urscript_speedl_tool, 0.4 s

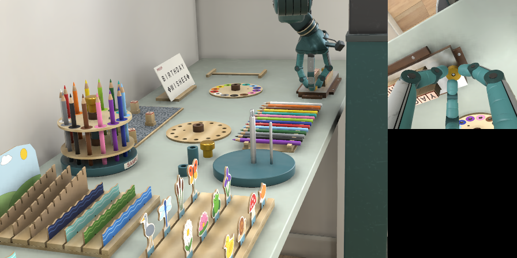R 315 477 1815, 0 100 0, -97 0 -26, 18, tips 0 -17 152, 17 10 153, -13 8 152. Base. Camera 515, -2 31 95, 100 6 0

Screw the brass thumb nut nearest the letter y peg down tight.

speedl(in_tool([-0.001, -0.001, 0.001, 0.00, 0.00, 0.95]), a=5)
rq_move(250)
set_thumb([0.000, 0.004, -0.003])
set_index([-0.005, -0.002, -0.003])
set_middle([0.005, -0.001, -0.002])
set_base([0.000, 0.000, 0.000])
